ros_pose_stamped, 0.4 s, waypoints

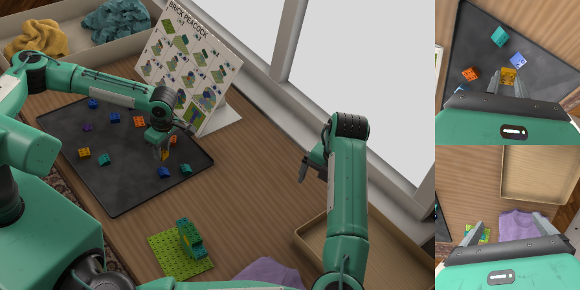R 623 -417 279, -1 0 -100, 0 -100 0, 110. L 611 79 66, 1 0 -100, -100 -4 -1, 30. Camera -204 -578 1225, 60 34 -73, 58 -81 10
right_pose: {position: {x: 0.6232, y: -0.4166, z: 0.2787}, orientation: {x: -1.000, y: 0.000, z: 0.003, w: 0.000}}
right_gripper: {position: 0.1100}
left_pose: {position: {x: 0.6112, y: 0.0790, z: 0.0660}, orientation: {x: -0.722, y: 0.692, z: 0.000, w: 0.004}}
left_gripper: {position: 0.0304}

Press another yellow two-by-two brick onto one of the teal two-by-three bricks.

right_pose: {position: {x: 0.6233, y: -0.4170, z: 0.2784}, orientation: {x: -1.000, y: 0.000, z: 0.003, w: 0.000}}
left_pose: {position: {x: 0.5233, y: -0.0535, z: 0.1124}, orientation: {x: -0.640, y: 0.768, z: -0.005, w: 0.002}}
left_gripper: {position: 0.0208}
